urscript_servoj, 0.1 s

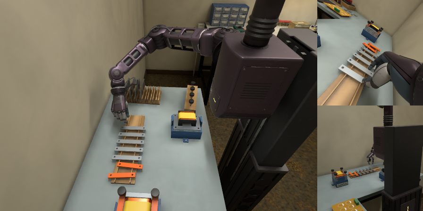R joints 82 41 -109 86 130 -51 -65, 451 -88 81, -19 4 -98, -2 100 4, 16, tips 12 19 104, 13 59 105, 5 37 63, -8 34 56, -18 32 50. Torso joints 745. Base. Camera 279 477 662, 4 -75 -66, -100 -6 1
servoj([1.4310, 0.7121, -1.9070, 1.5032, 2.2740, -0.8817, -1.1426])
rq_move(203)
set_thumb([0.012, 0.019, 0.104])
set_index([0.013, 0.059, 0.105])
set_middle([0.005, 0.037, 0.063])
set_ring([-0.008, 0.034, 0.056])
set_little([-0.018, 0.032, 0.050])
set_torso([0.745])
set_base([0.000, 0.000, 0.0000])

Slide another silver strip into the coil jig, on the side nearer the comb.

servoj([1.4209, 0.6972, -1.9500, 1.4898, 2.2900, -0.8305, -1.1676])
set_thumb([0.013, 0.020, 0.104])
set_middle([0.005, 0.036, 0.062])
set_ring([-0.008, 0.035, 0.055])
set_torso([0.743])
